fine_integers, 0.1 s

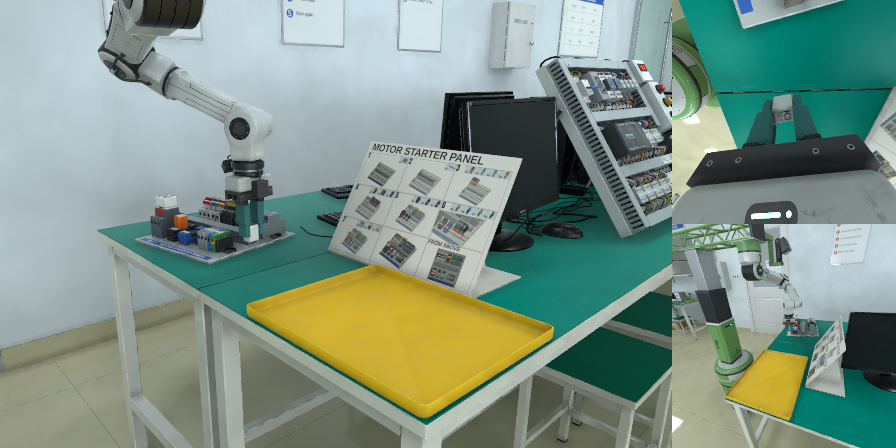R 533 98 97, 0 0 -100, 99 17 0, 27. Base. Camera -68 -880 418, 63 73 -26, 75 -66 0
53329,9772,9691,20191,24032,-60,2682,0,0,0

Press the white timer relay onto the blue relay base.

53047,16383,10161,20086,24120,-63,80,0,3,0
